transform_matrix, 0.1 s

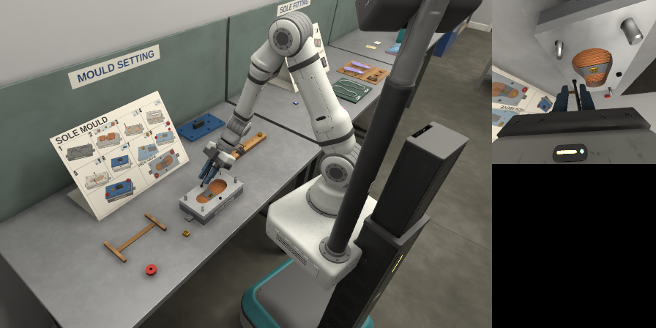R 411 266 78, -1 66 -75, -100 -3 -1, 22. Base. Camera -323 750 885, 56 -52 -64, -64 -77 6
matrix: 0.025 -1.000 -0.010 0.411 -0.751 -0.026 0.660 0.266 -0.660 -0.009 -0.751 0.078; gripper: 0.022
base: 0.000 0.000 0.000

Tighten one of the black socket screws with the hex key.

matrix: 0.025 -1.000 -0.010 0.411 -0.751 -0.026 0.660 0.263 -0.660 -0.009 -0.752 0.082
